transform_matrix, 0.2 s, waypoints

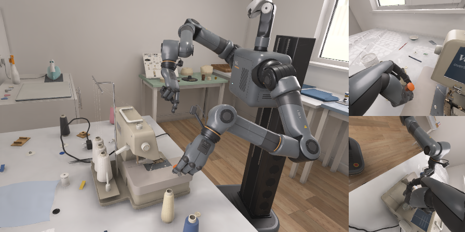R 516 145 1000, 40 -12 -91, -42 86 -30, 0, tips 35 77 95, 30 110 121, 6 40 65, -13 38 60. L 488 454 878, 42 -32 -85, -37 -91 16, 7, tips 16 -30 123, 25 -61 125, 6 -45 63, -14 -43 56. Base. Camera 605 1051 1312, -14 -91 -38, -99 12 6
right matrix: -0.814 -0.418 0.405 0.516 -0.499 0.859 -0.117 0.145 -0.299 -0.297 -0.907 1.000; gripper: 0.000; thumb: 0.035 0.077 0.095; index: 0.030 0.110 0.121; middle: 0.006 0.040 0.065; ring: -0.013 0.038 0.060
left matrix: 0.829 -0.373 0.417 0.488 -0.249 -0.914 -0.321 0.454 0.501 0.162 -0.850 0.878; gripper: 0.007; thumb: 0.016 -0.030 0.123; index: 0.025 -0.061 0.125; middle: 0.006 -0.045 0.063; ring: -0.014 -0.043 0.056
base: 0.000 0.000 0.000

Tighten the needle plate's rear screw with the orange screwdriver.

right matrix: -0.813 -0.417 0.405 0.517 -0.499 0.859 -0.117 0.145 -0.299 -0.297 -0.907 1.000; thumb: 0.035 0.077 0.094; index: 0.029 0.110 0.120
left matrix: 0.753 -0.405 0.519 0.502 -0.206 -0.894 -0.398 0.444 0.625 0.192 -0.756 0.880; gripper: 0.000; thumb: 0.017 -0.040 0.120; index: 0.024 -0.050 0.121; ring: -0.013 -0.042 0.057
